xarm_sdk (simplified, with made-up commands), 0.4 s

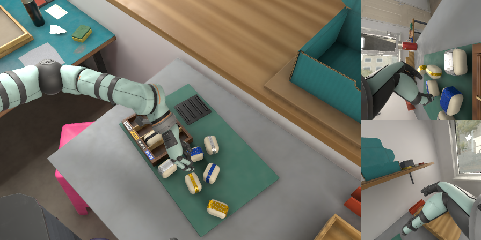R 452 -254 400, 69 56 -45, 67 -73 12, 81, tips 13 -10 103, 18 89 104, 3 90 105. L 562 38 80, 52 -21 -83, 33 94 -4, 28, tips 13 -11 104, 13 -68 105, 6 -36 62. Base. Camera 406 -331 863, 20 52 -83, 90 -43 -6
right.set_servo_cartesian([451.5, -254.0, 399.8, 165.0, -62.2, 55.8])
right.set_gripper_position(850)
right.move_thumb(12.6, -10.3, 103.3)
right.move_index(17.8, 89.0, 104.3)
right.move_middle(3.4, 89.6, 105.3)
left.set_servo_cartesian([562.2, 37.9, 79.8, -177.4, 34.1, 162.1])
left.set_gripper_position(298)
left.move_thumb(12.6, -11.1, 104.0)
left.move_index(12.7, -67.6, 104.9)
left.move_middle(5.5, -36.4, 62.2)
base.move(0.0, 0.0, 0.0)

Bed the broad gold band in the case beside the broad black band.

right.set_servo_cartesian([451.6, -254.3, 399.7, 164.8, -62.2, 56.0])
left.set_servo_cartesian([562.8, -47.8, 77.8, -177.8, 39.0, 145.4])
left.set_gripper_position(300)
left.move_thumb(12.7, -10.8, 104.1)
left.move_index(12.7, -67.8, 105.0)
left.move_middle(5.5, -36.4, 62.4)
base.move(0.1, -0.1, 0.0)
